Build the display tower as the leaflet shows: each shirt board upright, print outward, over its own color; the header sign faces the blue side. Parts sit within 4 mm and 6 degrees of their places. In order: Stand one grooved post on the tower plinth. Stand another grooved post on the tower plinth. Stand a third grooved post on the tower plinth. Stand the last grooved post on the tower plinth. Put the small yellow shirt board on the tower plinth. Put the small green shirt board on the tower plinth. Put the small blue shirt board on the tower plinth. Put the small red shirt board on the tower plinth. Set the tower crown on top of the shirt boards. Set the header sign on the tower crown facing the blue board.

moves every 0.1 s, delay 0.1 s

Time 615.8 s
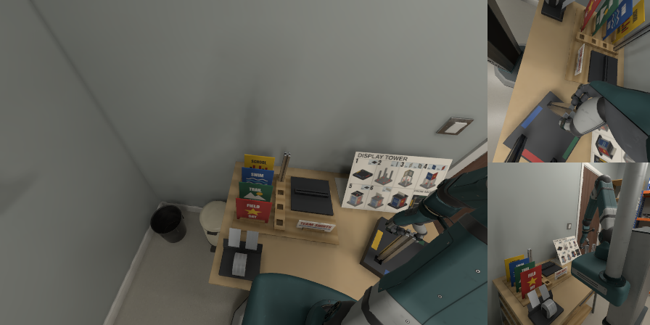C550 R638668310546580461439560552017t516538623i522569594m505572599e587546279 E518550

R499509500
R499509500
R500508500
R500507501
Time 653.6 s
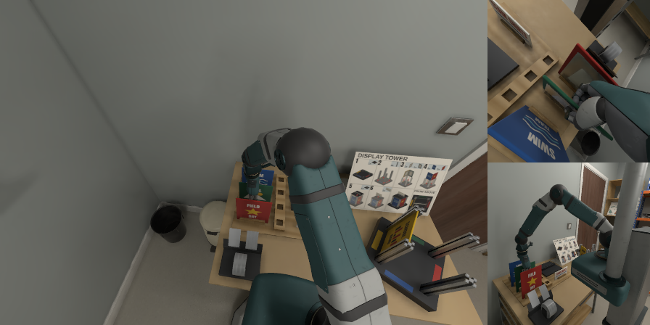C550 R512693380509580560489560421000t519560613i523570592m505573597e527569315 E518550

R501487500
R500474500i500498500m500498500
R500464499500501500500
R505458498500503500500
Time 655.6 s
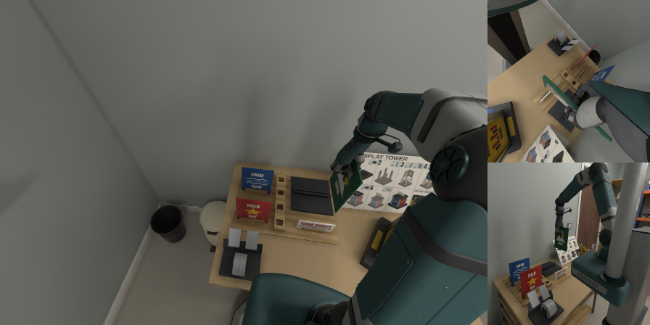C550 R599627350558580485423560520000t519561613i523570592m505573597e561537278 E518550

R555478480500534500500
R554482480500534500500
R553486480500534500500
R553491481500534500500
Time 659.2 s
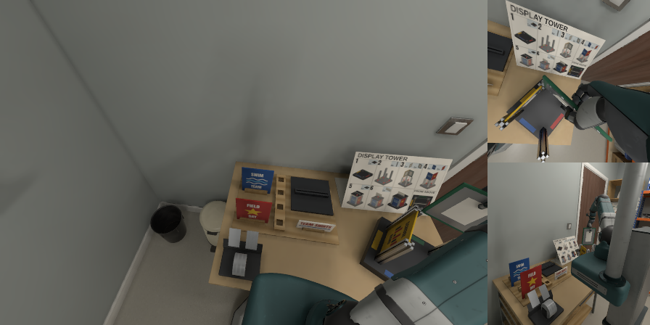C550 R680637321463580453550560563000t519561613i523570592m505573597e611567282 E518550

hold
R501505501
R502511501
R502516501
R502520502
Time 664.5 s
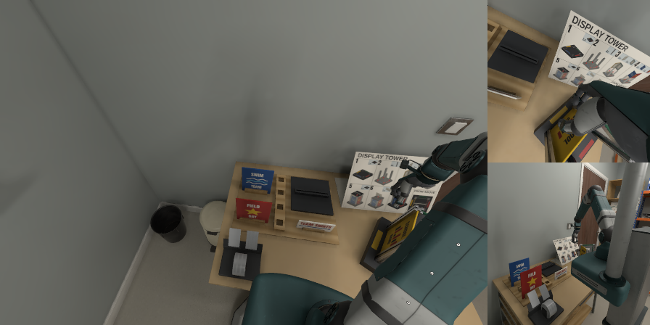C550 R631663343471580448539560570020t515536624i523569592m505573597e587554293 E518550

R439502525499495501500
R439502526500495500500
R438502526500495500500
R438501525500495500500
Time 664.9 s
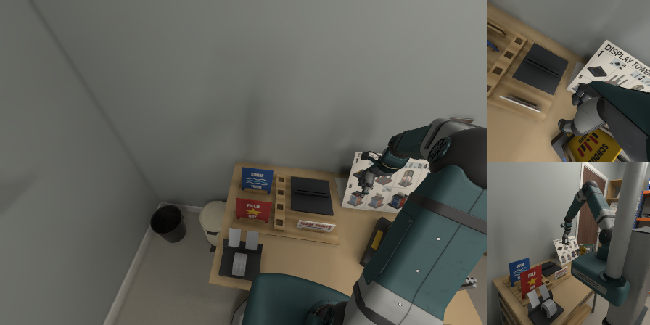C550 R605663353475580445533560573020t515536624i523569592m505573597e576552298 E518550

R439501526500495500500
R440502526500495500500
R439502526500494500500
R439502526500494500500
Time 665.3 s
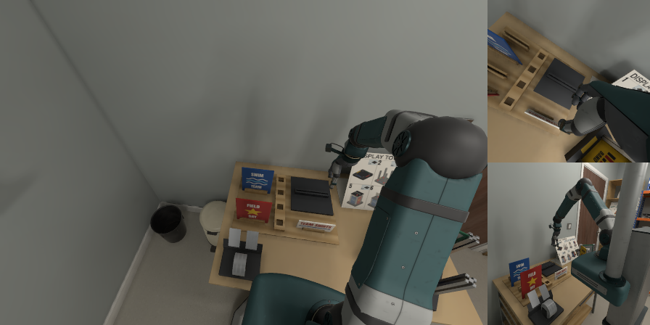C550 R580664364479580443527560575020t515536624i523569592m505573597e564553303 E518550

R439502526500495500500
R439502526501495500500
R439502526501495500500
R439502526500495500500
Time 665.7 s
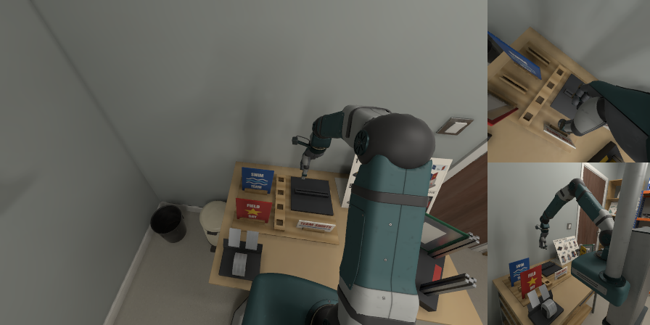C550 R554665375484580442521560577020t515536624i523569592m505573597e553557309 E518550

R438502525500495500500
R439503525500495500500
R442506524501495500500
R452514520501496500500
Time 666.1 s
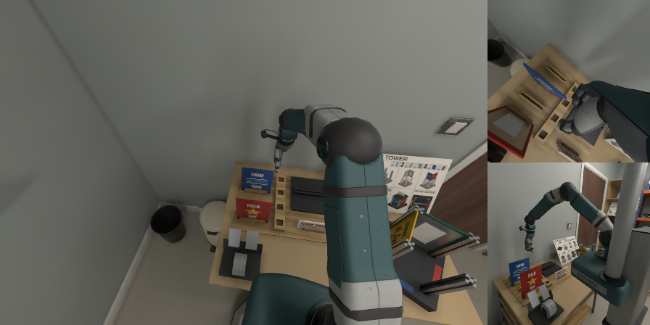C550 R528666385489580440515561578020t515536624i523569592m505573597e541566317 E518550

R465521515501497500500
R482521508
R494516503
R499508500
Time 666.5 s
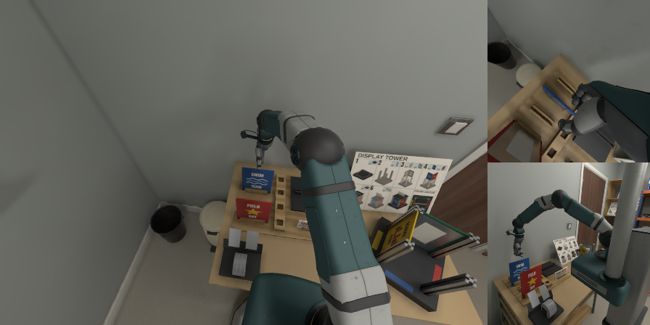C550 R515674390491580440512560579020t515536624i523569592m505573597e536574321 E518550

hold
R501500500500500500500
hold
hold
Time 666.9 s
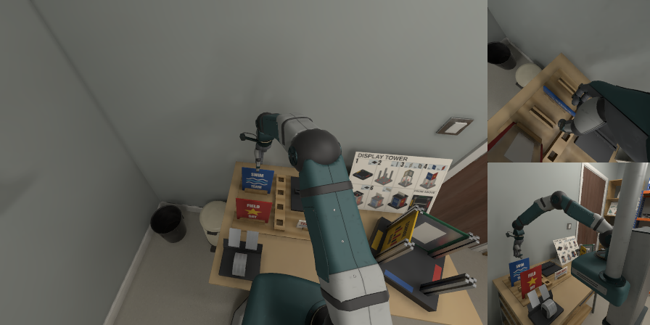C550 R515675391491580441512560579020t515536624i523569592m505573597e536575321 E518550

R500500500
hold
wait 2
R502504500
R503509499
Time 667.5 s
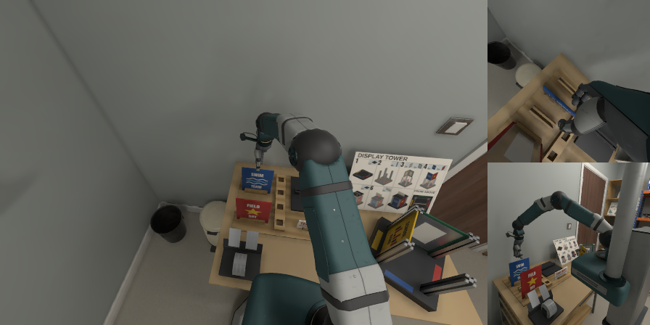C550 R515676391491580441512560579020t515536624i523569592m505573597e536575321 E518550

R503516499
R502521499
R502524499
R501524499
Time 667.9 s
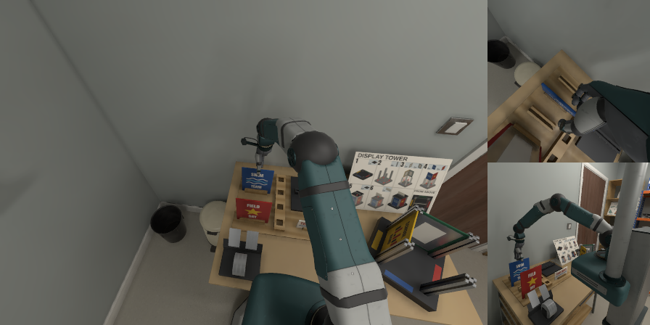C550 R516684390491580440512560579020t515536624i523569592m505573597e536579323 E518550

R500522500
R500520500
R500515499
R500510497
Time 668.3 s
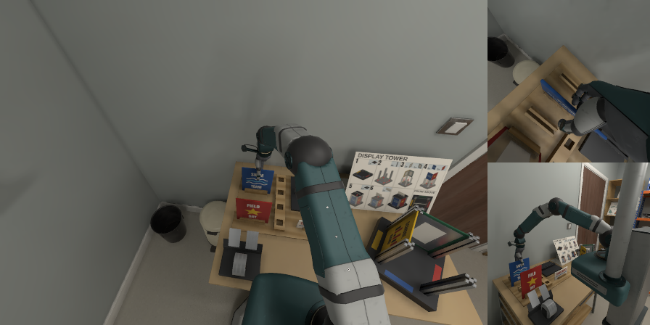C550 R517692390491580440512560579020t515536624i523569592m505573597e535584325 E518550

hold
R500501499
hold
hold
Rt502493501
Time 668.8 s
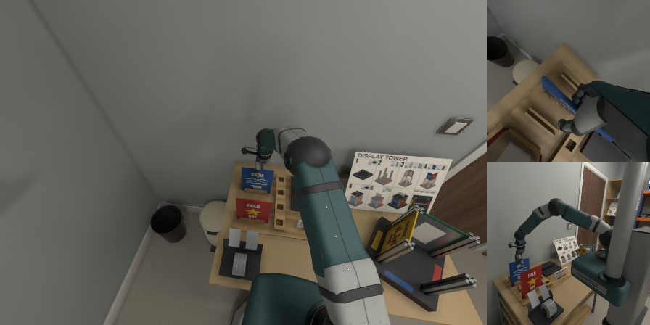C550 R516693389491580440512560579020t515536624i523569592m505573597e535584326 E518550

Rt500495500
Rt501513497
Rt500514496
R500500500t502515495
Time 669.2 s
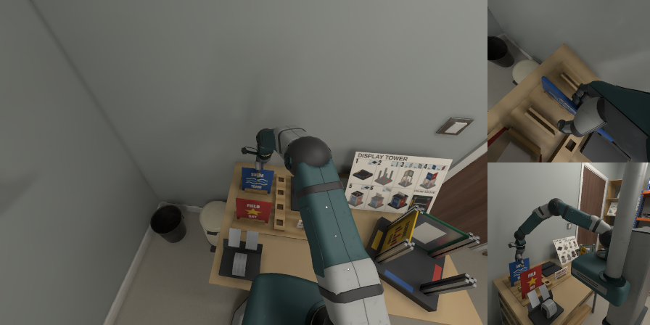C550 R516693389491580441512560579014t516542622i523569592m505573597e535584326 E518550

Rt503515493
Rt503514493
Rt503513493
Rt503512493
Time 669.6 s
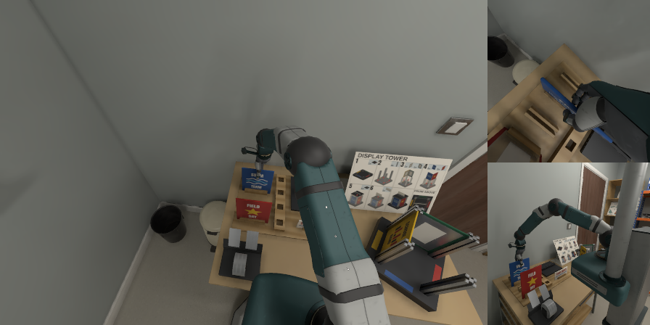C550 R516693389491580441512560579000t519558614i523569592m505573597e535584326 E518550

Rt503512492
Rt503512493
Rm500499500
Ri500499500
hold
Rt502510493
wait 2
R500494500
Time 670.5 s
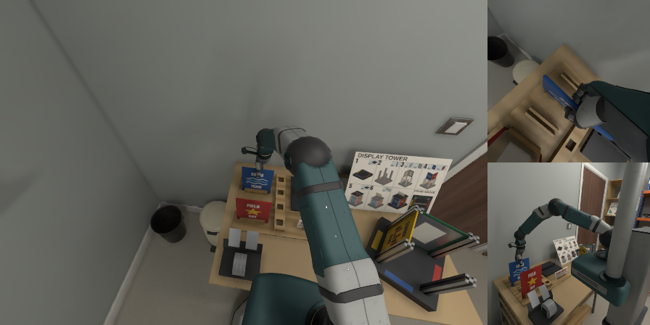C550 R516693390491580440512560579000t520562614i523570592m505574597e535584326 E518550

R500486500
R500474500
R501464499
R505457497
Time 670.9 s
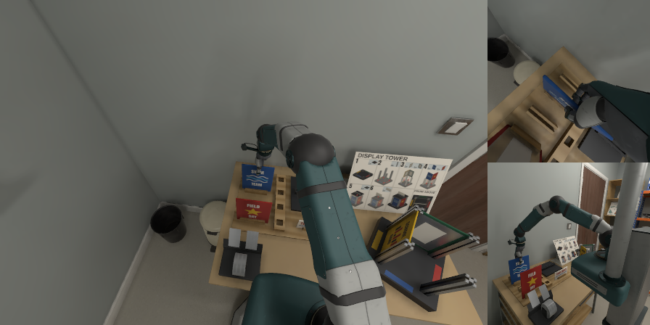C550 R516683389491580441512560579000t520562613i523571592m505574597e536578323 E518550

R511456492500501500500
R525462482500504500500
R538469472499506500500
R546473466499506500500
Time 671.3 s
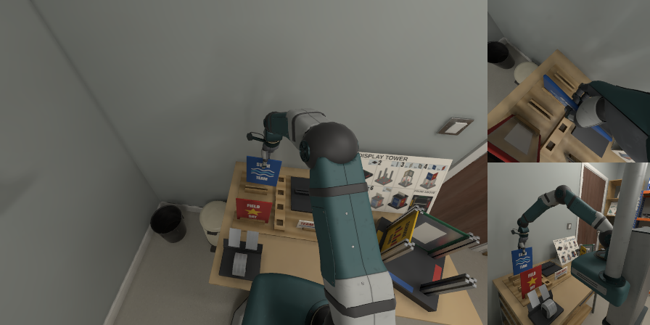C550 R526667382488580441516560579000t520562613i523571591m505574597e541563314 E518550

R548475464499506500500
R549477463499507500500
R549477463500507500500
R550477463500506500500
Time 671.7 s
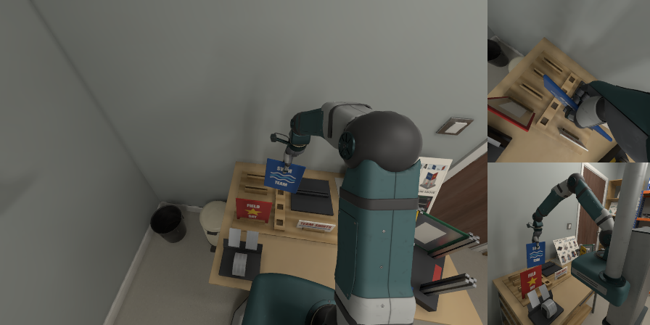C550 R546657367482580443524560577000t520562613i523571591m505574597e551549300 E518550

R550477463499506500500
R549477463499507500500
R549477464499507500500
R549476464499506500500
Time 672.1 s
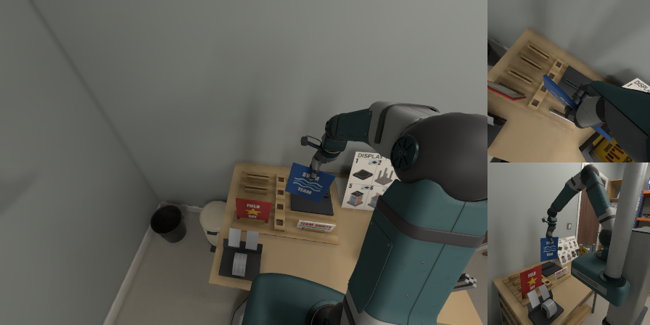C550 R566648352477580445531559574000t520562613i523571591m505574597e558540285 E518550

R550477464499506500500
R550477464499506500500
R550477464499507500500
R550478463500506500500
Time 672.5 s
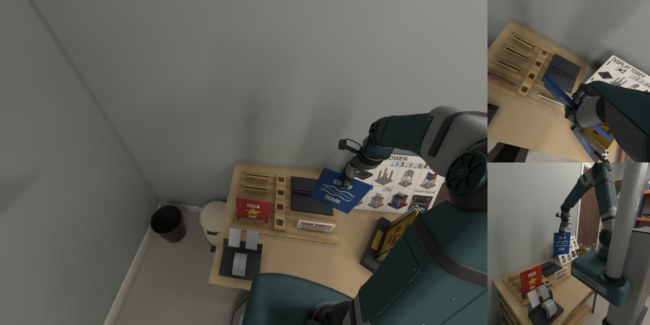C550 R587638337471580448539560570000t520562613i523571591m505574597e561535272 E518550

R550480463500506500500
R551483463499506500500
R553486463499505501500
R553489462500504500500
